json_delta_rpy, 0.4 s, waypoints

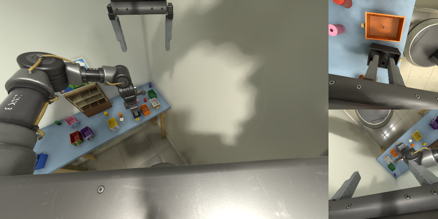R 440 30 513, 0 0 -100, 0 100 0, 110. L 514 162 56, -1 0 -100, -93 -37 1, 22. Base. Camera 121 -4 670, 55 -3 -84, -6 -100 0

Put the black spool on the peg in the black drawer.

{"right": {"position": {"x": -0.3, "y": -0.1, "z": 0.1}}, "left": {"position": {"x": -0.3, "y": 0.0, "z": -16.7}, "grip": 0.17}}
